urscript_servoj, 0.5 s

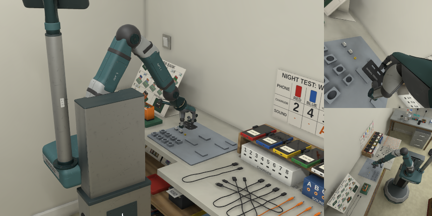R joints 86 24 124 -8 -7, 104 -509 106, -7 -5 -100, 16 -99 4, 26, tips 16 19 106, 17 75 107, 6 44 68. Torso joints 665. Base. Camera -1371 617 960, 77 -51 -38, -55 -84 0
servoj([1.5065, 0.4207, 2.1686, -0.1322, -0.1182])
rq_move(186)
set_thumb([0.016, 0.019, 0.106])
set_index([0.017, 0.075, 0.107])
set_middle([0.006, 0.044, 0.068])
set_torso([0.665])
set_base([0.000, 0.000, 0.0000])

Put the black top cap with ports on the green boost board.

servoj([1.5081, 0.3532, 2.2265, -0.1192, -0.1130])
rq_move(224)
set_thumb([0.016, 0.022, 0.106])
set_index([0.017, 0.072, 0.107])
set_base([0.000, 0.000, -0.0004])
